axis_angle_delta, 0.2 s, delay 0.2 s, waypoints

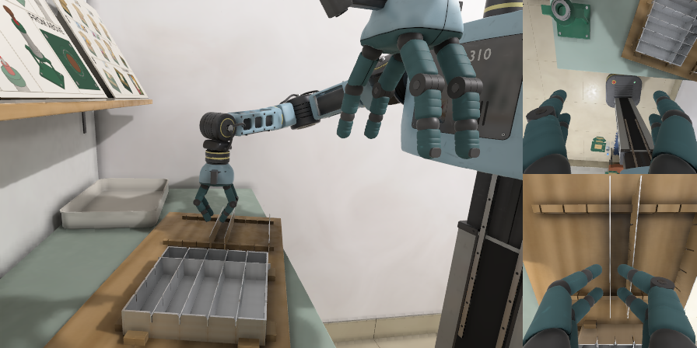R 471 -322 69, 0 0 -100, -96 28 0, 20, tips 19 -18 131, 19 18 131, -19 18 131, -19 -18 131. L 359 168 330, 0 0 -100, 0 -100 0, 112, tips 19 66 131, 19 -66 131, -19 -66 131, -19 66 131. Base. Camera 567 438 354, -26 -94 -22, -97 25 5

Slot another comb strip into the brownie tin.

right position: 0.0 0.0 -0.2; rotation: -0.92 -0.31 -0.22 0.1; gripper: 2.0; thumb: 0.0 0.0 0.0; index: 0.0 0.1 0.0; middle: 0.0 0.0 0.0; ring: 0.0 0.0 0.0
left position: 0.0 0.0 0.0; rotation: -0.26 -0.96 -0.09 0.1
base: 0.0 0.0 0.0
